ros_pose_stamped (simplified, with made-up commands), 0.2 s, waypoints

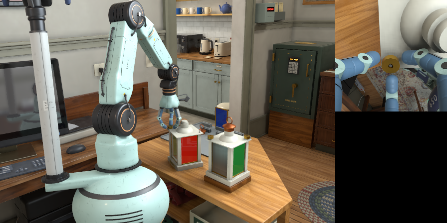R 273 -260 185, 0 0 -100, -93 37 0, 33, tips 0 -25 146, 22 12 146, -21 13 146. Base. Camera -1111 24 693, 94 -19 -30, -20 -98 -3
pose: {position: {x: 0.2734, y: -0.2595, z: 0.1850}, orientation: {x: 0.563, y: -0.826, z: 0.001, w: 0.002}}
gripper: {position: 0.0334}
thumb: {thumb_x: 0.0000, thumb_y: -0.0249, thumb_z: 0.1461}
index: {index_x: 0.0218, index_y: 0.0116, index_z: 0.1462}
middle: {middle_x: -0.0207, middle_y: 0.0132, middle_z: 0.1461}
base: {forward: 0.0000, left: 0.0000, turn_left: 0.000}

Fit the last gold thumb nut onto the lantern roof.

pose: {position: {x: 0.2734, y: -0.2595, z: 0.2040}, orientation: {x: 0.567, y: -0.824, z: 0.001, w: 0.002}}
gripper: {position: 0.0426}
thumb: {thumb_x: 0.0000, thumb_y: -0.0319, thumb_z: 0.1461}
index: {index_x: 0.0278, index_y: 0.0156, index_z: 0.1462}
middle: {middle_x: -0.0277, middle_y: 0.0162, middle_z: 0.1461}
